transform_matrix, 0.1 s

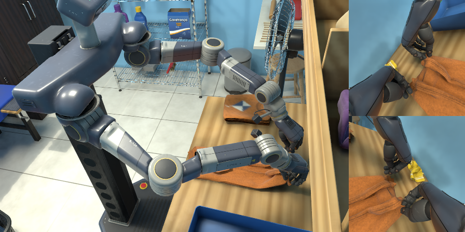R 693 -53 67, -1 0 -100, 80 60 -1, 0, tips 17 40 125, 22 55 126, 8 52 127, -13 47 122, -28 48 109. L 685 71 66, -1 0 -100, -87 49 1, 0, tips 13 -70 112, 20 -45 122, 5 -41 120, -12 -51 122, -28 -53 109. Base. Camera 605 -729 922, -30 70 -65, 95 30 -12
right matrix: -0.597 0.802 -0.011 0.693 0.802 0.597 -0.002 -0.053 0.005 -0.010 -1.000 0.067; gripper: 0.000; thumb: 0.017 0.040 0.125; index: 0.022 0.055 0.126; middle: 0.008 0.052 0.127; ring: -0.013 0.047 0.122; little: -0.028 0.048 0.109
left matrix: -0.487 -0.873 -0.010 0.685 -0.873 0.487 0.002 0.071 0.003 0.009 -1.000 0.066; gripper: 0.000; thumb: 0.013 -0.070 0.112; index: 0.020 -0.045 0.122; middle: 0.005 -0.041 0.120; ring: -0.012 -0.051 0.122; little: -0.028 -0.053 0.109
base: 0.000 0.000 0.000

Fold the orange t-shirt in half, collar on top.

right matrix: -0.597 0.802 -0.012 0.698 0.802 0.597 -0.002 -0.053 0.006 -0.011 -1.000 0.055; thumb: 0.020 0.079 0.102; index: 0.019 0.032 0.115; middle: 0.005 0.038 0.119; ring: -0.013 0.048 0.122
left matrix: -0.487 -0.873 -0.010 0.688 -0.873 0.487 0.002 0.072 0.004 0.009 -1.000 0.064; thumb: 0.014 -0.035 0.123; index: 0.021 -0.064 0.125; middle: 0.004 -0.066 0.126; ring: -0.013 -0.068 0.122; little: -0.028 -0.069 0.110
